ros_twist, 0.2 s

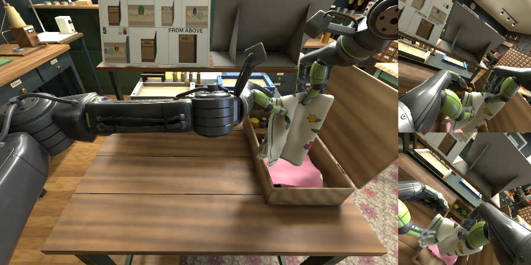R 504 -242 321, 1 0 -100, 100 6 1, 0, tips 15 31 123, 21 46 124, 8 46 125, -13 47 122, -28 49 109. L 492 -173 310, 19 -90 -40, -98 -20 -1, 50, tips 15 -14 124, 21 -79 125, 4 -80 125, -12 -80 121, -27 -82 109. Base. Head 0 40. Camera 108 10 541, 76 -1 -65, 0 -100 1

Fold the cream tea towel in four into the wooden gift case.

right_twist: {linear: {x: 0.000, y: 0.000, z: 0.000}, angular: {x: 0.00, y: 0.00, z: 0.00}}
right_gripper: {position: 0.000}
right_thumb: {thumb_x: 0.000, thumb_y: 0.000, thumb_z: 0.000}
right_index: {index_x: 0.000, index_y: 0.000, index_z: 0.000}
right_middle: {middle_x: 0.000, middle_y: 0.000, middle_z: 0.000}
right_ring: {ring_x: 0.000, ring_y: 0.000, ring_z: 0.000}
right_little: {little_x: 0.000, little_y: 0.000, little_z: 0.000}
left_twist: {linear: {x: 0.006, y: 0.008, z: -0.002}, angular: {x: 0.04, y: 0.00, z: 0.04}}
left_gripper: {position: 0.044}
left_thumb: {thumb_x: -0.001, thumb_y: -0.026, thumb_z: 0.000}
left_index: {index_x: 0.000, index_y: 0.026, index_z: 0.000}
left_middle: {middle_x: 0.000, middle_y: 0.026, middle_z: 0.000}
left_ring: {ring_x: 0.000, ring_y: 0.024, ring_z: 0.000}
left_little: {little_x: 0.000, little_y: 0.020, little_z: 0.000}
cmd_vel: {linear: {x: 0.000, y: 0.000}, angular: {z: 0.00}}
head: {pan: 0.00, tilt: 0.00}
